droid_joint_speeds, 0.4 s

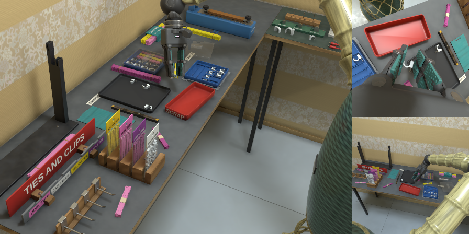R joints 141 36 22 97 -15 -69 59, 708 -258 89, -26 44 -86, 77 64 10, 26. Torso joints 432. Base. Camera 343 949 841, 22 -77 -60, -94 -33 8

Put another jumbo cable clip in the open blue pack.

[0.12, 0.36, -0.01, 0.19, -0.41, -0.54, -0.92, 0.82, 0.001, 0.000, 0.000, 0.000]
